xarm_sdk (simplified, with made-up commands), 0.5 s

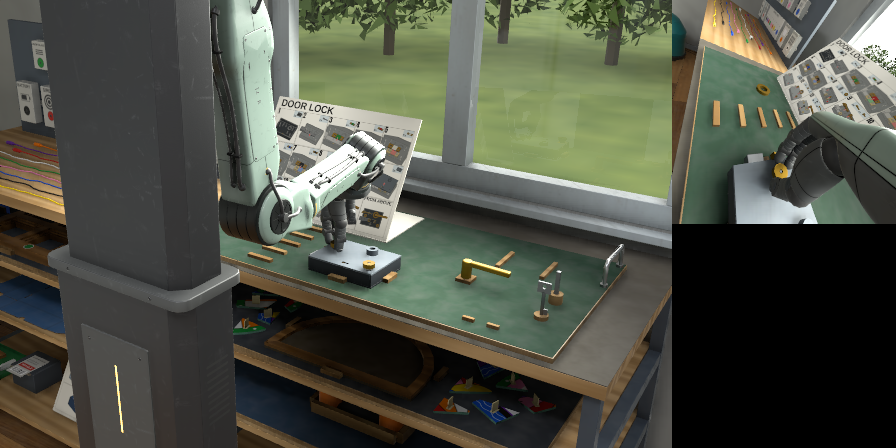R 540 115 65, 0 1 -100, 68 74 1, 23, tips 20 33 149, 31 75 150, 8 76 150, -13 48 79. Base. Camera -799 -758 735, 78 51 -37, 55 -83 1
arm.set_servo_cartesian([540.1, 115.4, 64.8, 179.6, -0.2, 137.5])
arm.set_gripper_position(171)
arm.move_thumb(19.6, 33.1, 148.7)
arm.move_index(30.7, 74.9, 150.3)
arm.move_middle(8.2, 75.8, 150.0)
arm.move_ring(-13.3, 48.2, 79.3)
base.move(0.0, 0.0, 0.0)

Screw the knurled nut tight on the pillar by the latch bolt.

arm.set_servo_cartesian([540.4, 115.5, 64.6, 179.6, -0.2, 137.4])
arm.set_gripper_position(121)
arm.move_thumb(19.7, 32.3, 148.5)
arm.move_index(30.9, 67.6, 149.7)
arm.move_middle(8.3, 67.9, 149.7)
arm.move_ring(-13.2, 48.2, 79.4)
